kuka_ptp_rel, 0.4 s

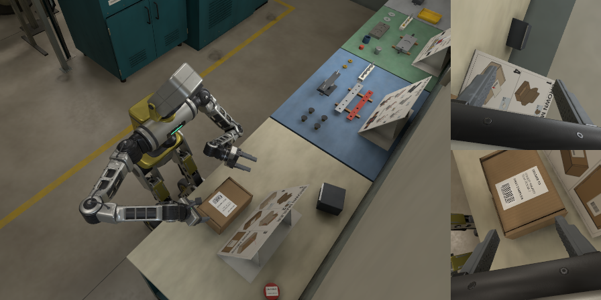R joints 105 69 -99 110 -58 62 -42, 432 -189 174, 14 62 -77, 98 -22 0, 80. L joints 34 23 -60 132 -40 -111 -24, 446 156 153, 89 41 -20, 14 15 98, 80. Torso joints 381. Base. Camera 817 -606 1444, -33 47 -82, 77 64 6

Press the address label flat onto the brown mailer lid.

END
